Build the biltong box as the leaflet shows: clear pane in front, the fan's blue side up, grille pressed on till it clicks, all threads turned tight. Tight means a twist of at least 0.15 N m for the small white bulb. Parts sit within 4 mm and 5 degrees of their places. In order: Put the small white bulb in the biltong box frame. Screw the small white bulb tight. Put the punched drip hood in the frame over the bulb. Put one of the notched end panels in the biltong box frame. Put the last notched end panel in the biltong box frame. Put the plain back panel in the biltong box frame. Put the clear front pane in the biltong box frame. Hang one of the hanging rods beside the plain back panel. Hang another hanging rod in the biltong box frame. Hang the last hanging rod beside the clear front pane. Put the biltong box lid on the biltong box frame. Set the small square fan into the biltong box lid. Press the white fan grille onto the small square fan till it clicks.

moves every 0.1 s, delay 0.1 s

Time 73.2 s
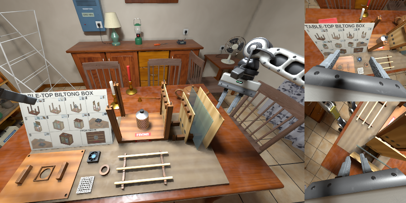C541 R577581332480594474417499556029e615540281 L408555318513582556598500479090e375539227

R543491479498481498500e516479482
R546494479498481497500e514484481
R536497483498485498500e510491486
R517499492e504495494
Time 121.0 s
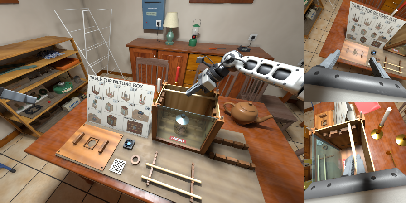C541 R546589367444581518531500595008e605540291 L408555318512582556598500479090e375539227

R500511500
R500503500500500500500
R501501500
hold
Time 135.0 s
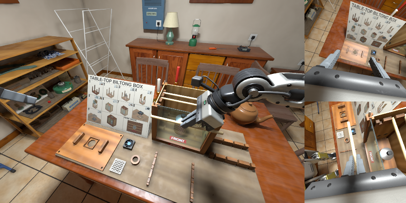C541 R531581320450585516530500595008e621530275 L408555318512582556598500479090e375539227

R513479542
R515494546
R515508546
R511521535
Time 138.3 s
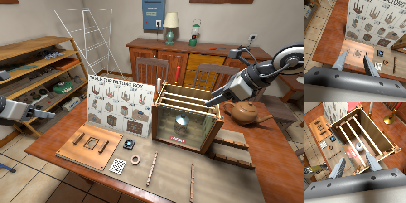C541 R559570336459584537566499575065e627528263 L406584327514582555597499475050e374538228

R538486479501518501500 L496547514
R540486479500518500500 L496547515500501500500
R541486478500518500500 L496547515500501500500
R542487477500518500500 L496547515500501500500
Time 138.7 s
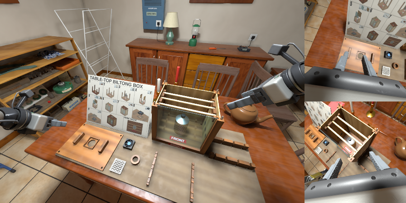C541 R578564325471583548586499551090e634531240 L404606335516582555596499474042e374536240

R543487476501519500500 L496547515501501500500
R543487476500519500500 L496547514501502501500
R544487475500518501500e496515465 L496548513e505504520
R545486475500518501500e495517468 L497548513500501500500e511514536
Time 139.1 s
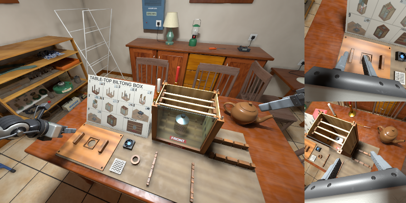C541 R597557315486582555597500526090e633536222 L402626341516582555596500471042e376539255

R535490480500514500500 L498537509e510513529
R517495491 L499516506
L499505500
hold
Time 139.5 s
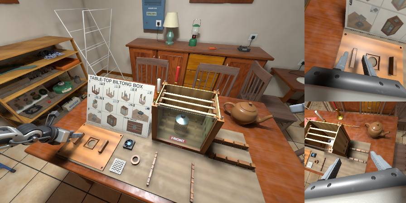C541 R607555310492582557599500513090e632540216 L401637343517582555596500471042e379542262

hold
hold
L499511501500501500500
L499523502
L499524502e508514511
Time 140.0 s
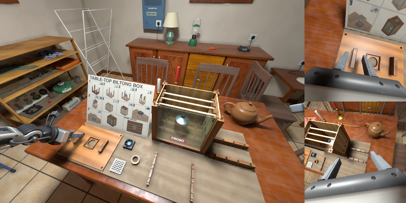C541 R607555310492582557599500513090e632540217 L401640343517582555596500470042e380544265

L499519501e506512507
L499510500e503507503
R500501500500501500500
hold
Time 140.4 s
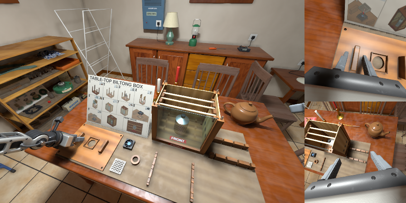C541 R607555310492582557599500514090e632540216 L401647344517582555595500470042e381547267

L500500500500500500460
L500500500500500500460
L500500500500500500460
hold
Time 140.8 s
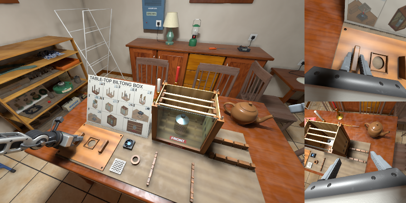C541 R607555310493582557599500513090e632540216 L401647344517582555595500470015e381547267

L500496500
L500477501
L502456502
L512447505
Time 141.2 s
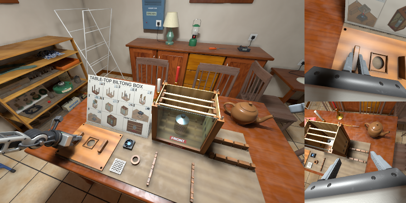C541 R607555310493582557599500513090e632540216 L401640344517582555595501470015e379543262

L521449508
R500500500 L526452511
L528453512
L529454512
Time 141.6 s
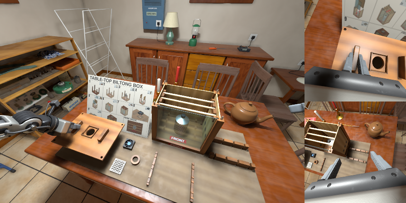C541 R607555310493582557599500513090e632540216 L409619347517582555595501470015e377539258

L530455512
L530456512e503491512
L530456513e505489516
L531456512
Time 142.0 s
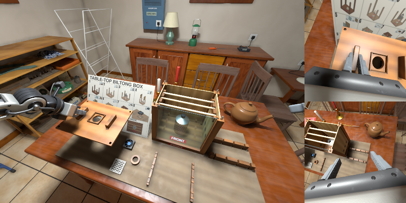C541 R607555310493582557599500513090e632540216 L420602352517582555595501470015e378536261

L533458511
L534459512
L536460511
L539464510
